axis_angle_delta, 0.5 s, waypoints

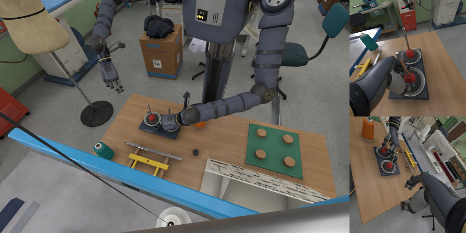R 450 -330 171, 0 0 -100, 57 82 0, 42, tips 15 18 124, 24 75 125, 6 75 125, -10 40 66, -22 39 60. L 433 -22 48, -33 -21 -92, -53 85 0, 26, tips 16 -25 124, 24 -67 125, 6 -66 124, -10 -43 56, -22 -42 51. Base. Camera 804 303 758, -47 -37 -80, -55 83 -6

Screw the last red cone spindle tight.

right position: 0.0 0.0 0.0; gripper: 4.2; thumb: 0.0 0.0 0.0; ring: 0.0 0.0 0.0; little: 0.1 0.0 -0.1
left position: 0.1 0.0 0.0; rotation: 0.00 0.00 -1.00 26.7; gripper: 1.1; thumb: -0.1 -1.5 -0.4; index: -0.1 0.8 -0.2; middle: 0.0 0.4 -0.1; ring: 0.0 0.0 0.0; little: 0.1 0.1 0.0
base: 0.0 0.0 0.0
